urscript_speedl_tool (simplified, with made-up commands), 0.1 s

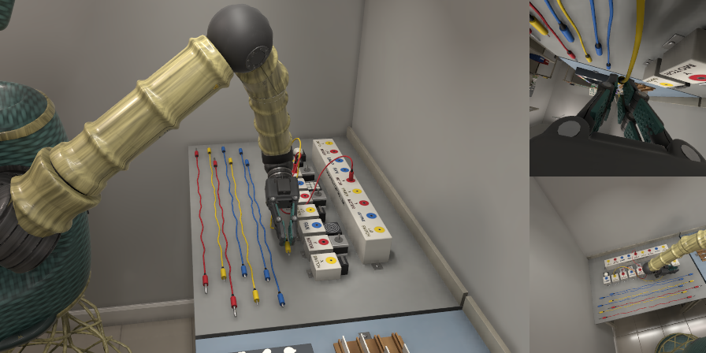R 59 723 953, 9 49 -87, 99 0 11, 12. Base. Camera 810, 0 51 86, 100 -1 0

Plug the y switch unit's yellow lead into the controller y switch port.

speedl(in_tool([-0.034, 0.083, -0.253, 0.12, 0.95, 0.09]), a=5)
rq_move(255)
set_base([0.000, 0.000, 0.00])
